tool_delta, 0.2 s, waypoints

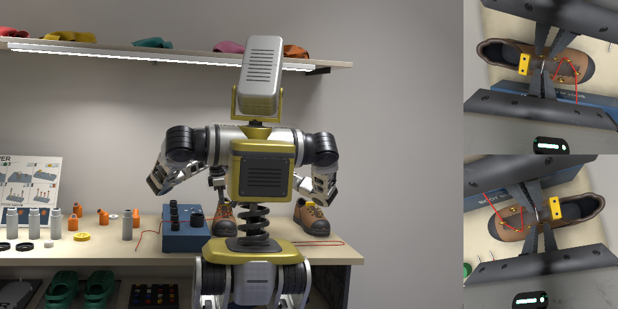R 33 439 1776, -50 86 13, -4 -17 98, 13. L -16 430 1772, 18 97 18, 4 18 -98, 4. Base. Camera 554, 1 13 99, 100 -6 0

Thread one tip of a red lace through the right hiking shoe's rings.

R489507514500522500500 L499494509500478500496 B500500500
